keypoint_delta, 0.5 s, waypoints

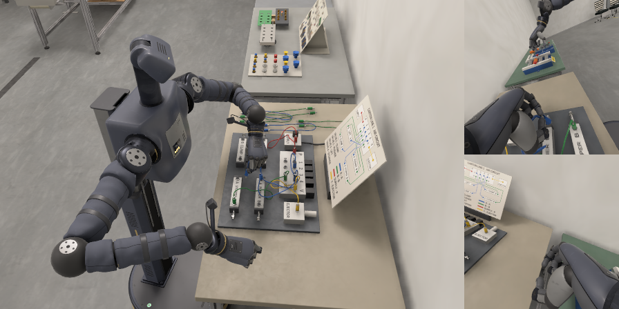R -8 1007 694, 4 94 35, 99 0 -12, 12, tips 17 28 106, 17 66 108, 6 44 74, -10 40 66, -21 39 59. L 18 1053 1097, -23 95 -20, -20 15 97, 0, tips 18 -37 106, 19 -55 108, 7 -45 63, -10 -43 56, -22 -42 51. Base. Camera 1250, -3 66 75, 100 4 0

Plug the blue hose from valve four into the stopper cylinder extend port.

R500500500503500497494500499t500500500i500500500m499500500r500500500l500500500 L446554587531507534522511532t501495497i501505497m500501500r500501500l500500500 B500500500
